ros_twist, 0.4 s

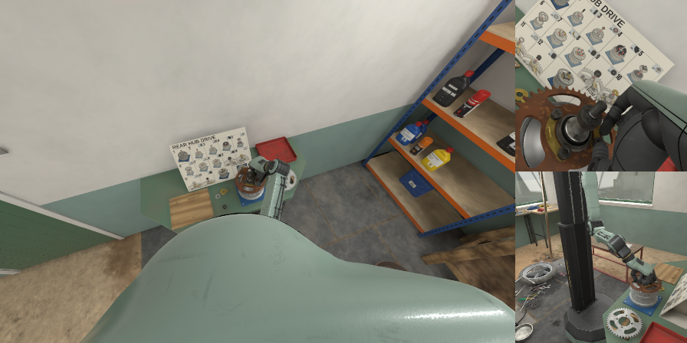R 597 -133 145, 7 3 -100, 93 36 8, 3, tips 22 40 128, 24 73 131, 8 52 79, -13 50 71. Base. Head -14 58. Camera 97 -16 993, 52 -13 -84, -24 -97 0

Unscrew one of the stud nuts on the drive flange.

twist: {linear: {x: -0.005, y: -0.002, z: -0.007}, angular: {x: 0.00, y: 0.00, z: -1.04}}
gripper: {position: 0.003}
thumb: {thumb_x: 0.000, thumb_y: 0.000, thumb_z: 0.000}
index: {index_x: -0.003, index_y: 0.000, index_z: 0.000}
middle: {middle_x: 0.000, middle_y: 0.000, middle_z: 0.015}
ring: {ring_x: 0.000, ring_y: -0.003, ring_z: 0.014}
cmd_vel: {linear: {x: 0.000, y: 0.000}, angular: {z: 0.000}}
head: {pan: 0.00, tilt: 0.00}
